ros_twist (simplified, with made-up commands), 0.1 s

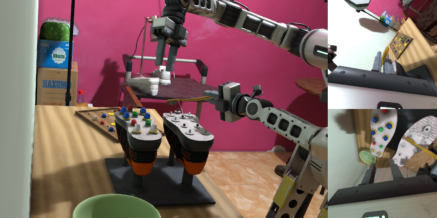R 605 -32 1136, 18 43 -88, -79 -47 -39, 40. L 439 -79 1037, 39 -92 -9, -25 -1 -97, 8. Base. Camera 920 1096 1350, -27 -92 -28, -96 24 12

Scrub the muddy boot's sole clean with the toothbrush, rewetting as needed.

right_twist: {linear: {x: 0.000, y: 0.000, z: 0.000}, angular: {x: 0.00, y: 0.00, z: 0.00}}
right_gripper: {position: 0.040}
left_twist: {linear: {x: -0.017, y: -0.057, z: -0.094}, angular: {x: -0.01, y: -0.10, z: -0.20}}
left_gripper: {position: 0.000}
cmd_vel: {linear: {x: 0.000, y: 0.000}, angular: {z: 0.00}}
